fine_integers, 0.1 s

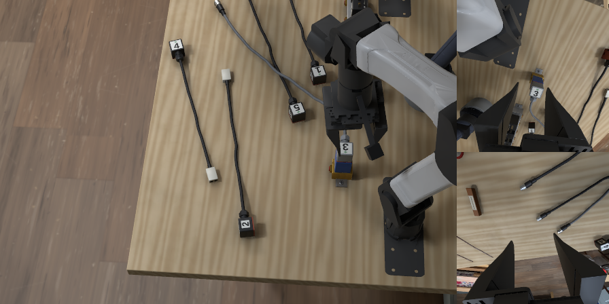R 400 -292 119, -1 0 -100, -1 100 0, 75. L 159 220 127, -6 6 -100, 99 9 -6, 52. Camera 272 926 1281, 8 -51 -86, -100 -8 -5
40012,-29224,11860,216,-31268,59,7500,15905,21955,12714,-20605,-22508,-65,5200

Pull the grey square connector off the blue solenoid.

40013,-29222,11860,217,-31268,59,7500,15813,21899,12240,-20791,-22291,-88,4900
